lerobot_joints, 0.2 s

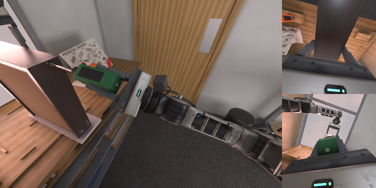R joints 39 32 -58 129 2 -4 19, 356 76 398, 27 89 36, 74 -43 52, 42. L joints 130 43 -124 59 -65 99 72, 520 386 411, 4 2 -100, -88 47 -2, 87. Torso joints 480. Base. Camera 124 -8 541, 75 -8 -66, -10 -99 0
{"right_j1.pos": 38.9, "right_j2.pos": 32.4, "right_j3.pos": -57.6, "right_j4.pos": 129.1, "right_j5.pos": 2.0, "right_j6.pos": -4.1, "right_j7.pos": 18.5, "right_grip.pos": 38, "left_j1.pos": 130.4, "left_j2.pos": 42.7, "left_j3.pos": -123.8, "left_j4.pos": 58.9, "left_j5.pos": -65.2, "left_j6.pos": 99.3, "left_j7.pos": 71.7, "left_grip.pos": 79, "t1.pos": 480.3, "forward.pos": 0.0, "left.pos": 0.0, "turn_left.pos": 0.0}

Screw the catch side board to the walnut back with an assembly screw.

{"right_j1.pos": 39.5, "right_j2.pos": 31.0, "right_j3.pos": -57.9, "right_j4.pos": 128.1, "right_j5.pos": 2.2, "right_j6.pos": -4.6, "right_j7.pos": 18.8, "right_grip.pos": 29, "left_j1.pos": 130.5, "left_j2.pos": 43.0, "left_j3.pos": -123.3, "left_j4.pos": 59.4, "left_j5.pos": -64.0, "left_j6.pos": 99.3, "left_j7.pos": 72.1, "left_grip.pos": 60, "t1.pos": 480.5, "forward.pos": 0.0, "left.pos": 0.0, "turn_left.pos": 0.0}
